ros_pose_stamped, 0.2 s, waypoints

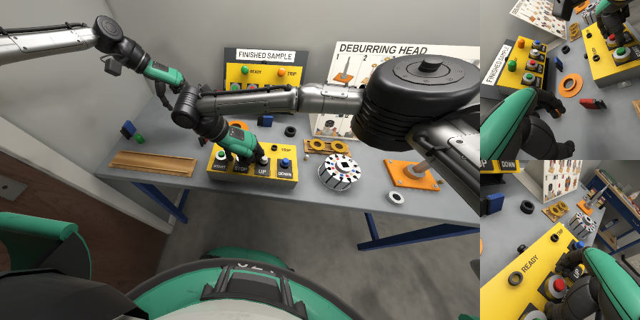R 399 53 73, 1 1 -100, 18 -98 -1, 51, tips 16 14 124, 24 80 126, 6 80 125, -10 40 62, -21 39 58. L 538 283 134, -1 1 -100, -37 93 1, 46, tips 15 -16 124, 24 -77 126, 6 -77 126, -10 -40 66, -21 -39 60. Base. Head 9 49. Camera 121 12 464, 56 10 -82, 15 -99 -2
right_pose: {position: {x: 0.3985, y: 0.0525, z: 0.0733}, orientation: {x: -0.996, y: -0.091, z: -0.003, w: 0.003}}
right_gripper: {position: 0.0505}
right_thumb: {thumb_x: 0.0156, thumb_y: 0.0143, thumb_z: 0.1244}
right_index: {index_x: 0.0237, index_y: 0.0801, index_z: 0.1256}
right_middle: {middle_x: 0.0063, middle_y: 0.0796, middle_z: 0.1255}
right_ring: {ring_x: -0.0097, ring_y: 0.0404, ring_z: 0.0623}
right_little: {little_x: -0.0213, little_y: 0.0394, little_z: 0.0577}
left_pose: {position: {x: 0.5385, y: 0.2827, z: 0.1336}, orientation: {x: 0.187, y: -0.982, z: -0.003, w: 0.002}}
left_gripper: {position: 0.0461}
left_thumb: {thumb_x: 0.0151, thumb_y: -0.0163, thumb_z: 0.1244}
left_index: {index_x: 0.0242, index_y: -0.0773, index_z: 0.1258}
left_middle: {middle_x: 0.0056, middle_y: -0.0774, middle_z: 0.1258}
left_ring: {ring_x: -0.0102, ring_y: -0.0399, ring_z: 0.0657}
left_little: {little_x: -0.0214, little_y: -0.0390, little_z: 0.0596}
base: {forward: 0.0000, left: 0.0000, turn_left: 0.000}
head: {pan: 0.149, tilt: 0.859}

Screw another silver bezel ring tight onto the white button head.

right_pose: {position: {x: 0.3981, y: 0.0506, z: 0.0859}, orientation: {x: -0.994, y: -0.109, z: -0.003, w: 0.003}}
right_gripper: {position: 0.0504}
right_thumb: {thumb_x: 0.0146, thumb_y: 0.0144, thumb_z: 0.1244}
right_index: {index_x: 0.0234, index_y: 0.0804, index_z: 0.1256}
right_middle: {middle_x: 0.0063, middle_y: 0.0800, middle_z: 0.1255}
right_ring: {ring_x: -0.0097, ring_y: 0.0405, ring_z: 0.0637}
right_little: {little_x: -0.0213, little_y: 0.0393, little_z: 0.0590}
left_pose: {position: {x: 0.5385, y: 0.2825, z: 0.1337}, orientation: {x: 0.187, y: -0.982, z: -0.003, w: 0.002}}
left_gripper: {position: 0.0458}
left_thumb: {thumb_x: 0.0158, thumb_y: -0.0162, thumb_z: 0.1243}
left_index: {index_x: 0.0242, index_y: -0.0777, index_z: 0.1258}
left_middle: {middle_x: 0.0057, middle_y: -0.0768, middle_z: 0.1258}
left_ring: {ring_x: -0.0102, ring_y: -0.0400, ring_z: 0.0658}
left_little: {little_x: -0.0206, little_y: -0.0391, little_z: 0.0594}
base: {forward: 0.0000, left: -0.0001, turn_left: 0.000}
head: {pan: 0.148, tilt: 0.857}
